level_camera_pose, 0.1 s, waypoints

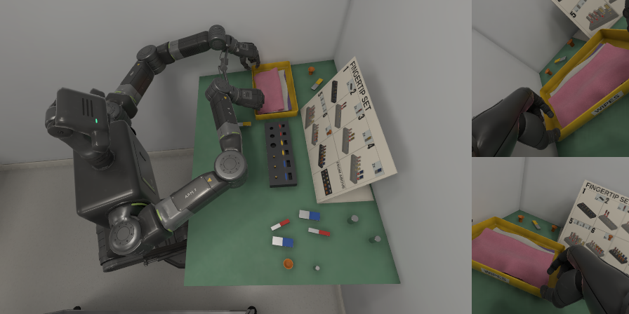R -27 768 640, 12 94 31, 99 -12 -2, 12, tips 15 28 124, 15 66 125, 6 44 74, -10 40 66, -22 40 59. L -34 769 853, 12 98 16, -99 12 0, 11, tips 15 -28 125, 15 -65 126, 6 -43 74, -10 -40 66, -22 -39 59. Base. Camera 846, -13 89 45, 99 14 0
R493692410512594531599488498012t500500500i500500500m500500500r500500500l500500500 L492692463512598516401512500011t500500500i500500500m500500500r500500500l500500500 B500500500

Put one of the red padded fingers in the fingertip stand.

R492691409512595530599488498013i500501500m500500499r500500499 L491691463513598516401513500011t500501500 B500501501
